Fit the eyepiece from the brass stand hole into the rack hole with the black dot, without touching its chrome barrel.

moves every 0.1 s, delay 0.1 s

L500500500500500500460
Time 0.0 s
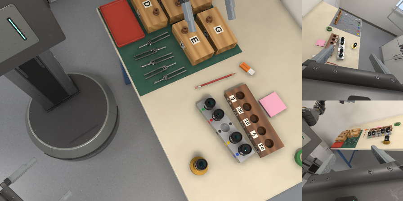C571 R438678265558528576577512437110e337673227 L537652359528556422412484456110e497633468

L499505495501499500460
L499512487502498501460
L499521476504497501460
L499529468505496501473
L498533464506495502500
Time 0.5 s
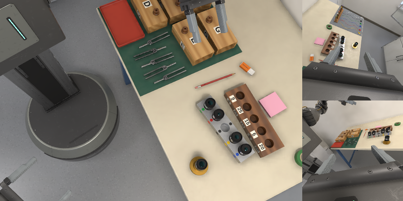C571 R438678266558528576577512437110e337673227 L537659351530560426414484452067e503633463

L498535462507495502500
L498534462506495502500
L498534462506495502500
L497534463507495501500e528522436
L497535463507495501500e521513440
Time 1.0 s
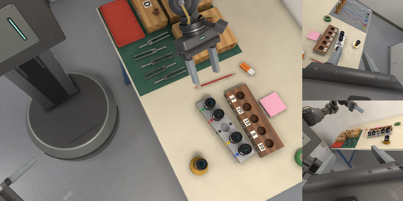C571 R438678266558528576577512437110e337673227 L537678331533569436419486443062e525646434

L497534462506495501500e514505442
L497533463506494502500e510500444
L497534463507494502500e508496445
L498535463507495502500e505494448
L498535463506495501500e502492449
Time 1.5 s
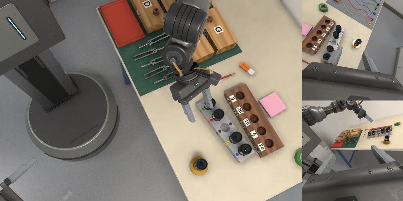C571 R438678265558528576577512437110e337673227 L535697310536578448425491434062e534649403

L499534464506495501500e499490449
L501534465506495502500e496496450
Re500500500 L502536466506495502500e492506452
L503537468506495502500
L505537472506495501500
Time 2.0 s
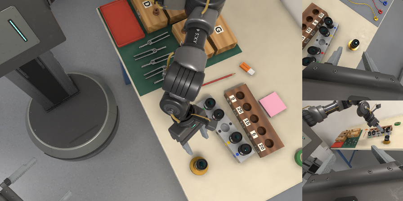C571 R438678265558528576577512437110e337674227 L536716290538584461432497427062e532648376

L507533480504496501500
L507523486
L505514494500499500500
L503504499
hold
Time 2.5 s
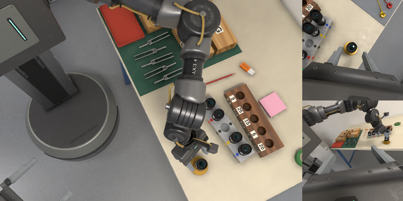C571 R438678265558528576577512437110e337673227 L538730282538587468435500424062e528655362

hold
L501502500
L504508498
L507515495
L508519494
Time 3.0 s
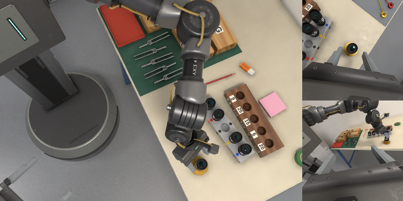C571 R438678265558528576577512437110e337673227 L540732281538587468435500424062e528655362

L507519493
L506516494
L505511496
L502506499
L501502500
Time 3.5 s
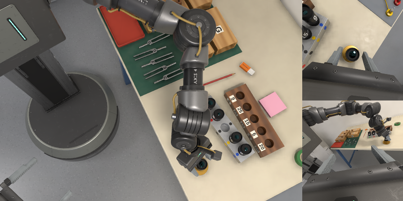C571 R438678265558528576577512437110e337673227 L543741278538587468435500424062e526661359

L500500500
hold
L500499500500500500460
L500499500500500500460
L500500500500500500460
L500500500500500500460
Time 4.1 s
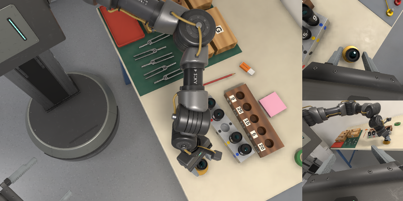C571 R438678265558528576577512437110e337673227 L543741278538587468435500424053e526661359

L499500500500500500461
hold
hold
hold
L500490500
L500480500
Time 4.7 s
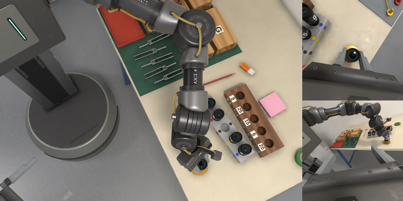C571 R438678265558528576577512437110e337673227 L543741278538587468435500424037e526661359

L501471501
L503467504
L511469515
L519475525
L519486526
